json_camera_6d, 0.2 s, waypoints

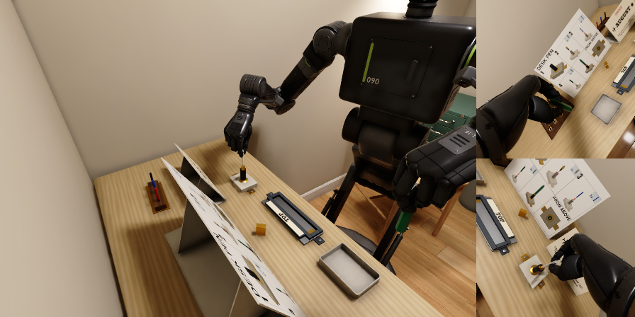R 14 -21 901, 3 82 57, -51 50 -70, 0, tips 15 38 124, 16 55 126, 6 44 71, -10 40 63, -21 39 57. L 280 69 427, 3 82 57, 99 -9 8, 6, tips 16 -35 124, 23 -57 125, 6 -55 125, -11 -43 56, -22 -42 51. Base. Camera 633, -3 -82 -57
{"right": {"position": [0.014, -0.021, 0.901], "rotation": [0.862, 0.269, -0.429, -0.506, 0.501, -0.703], "gripper": 0.000, "thumb": [0.015, 0.038, 0.124], "index": [0.016, 0.055, 0.126], "middle": [0.006, 0.044, 0.071], "ring": [-0.010, 0.040, 0.063], "little": [-0.021, 0.039, 0.057]}, "left": {"position": [0.280, 0.069, 0.427], "rotation": [-0.123, -0.560, 0.820, 0.992, -0.093, 0.085], "gripper": 0.006, "thumb": [0.016, -0.035, 0.124], "index": [0.023, -0.057, 0.125], "middle": [0.006, -0.055, 0.125], "ring": [-0.011, -0.043, 0.056], "little": [-0.022, -0.042, 0.051]}, "base": [0.000, 0.000, 0.000]}

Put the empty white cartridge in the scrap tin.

{"right": {"position": [0.012, -0.021, 0.898], "rotation": [0.862, 0.269, -0.429, -0.506, 0.500, -0.703], "gripper": 0.000, "thumb": [0.016, 0.049, 0.120], "index": [0.018, 0.043, 0.121], "middle": [0.006, 0.044, 0.068], "ring": [-0.010, 0.040, 0.061], "little": [-0.020, 0.040, 0.055]}, "left": {"position": [0.281, 0.069, 0.427], "rotation": [-0.123, -0.560, 0.819, 0.992, -0.094, 0.085], "gripper": 0.000, "thumb": [0.017, -0.049, 0.119], "index": [0.021, -0.047, 0.121], "middle": [0.006, -0.051, 0.122], "ring": [-0.011, -0.043, 0.056], "little": [-0.021, -0.041, 0.052]}, "base": [0.000, 0.000, 0.000]}
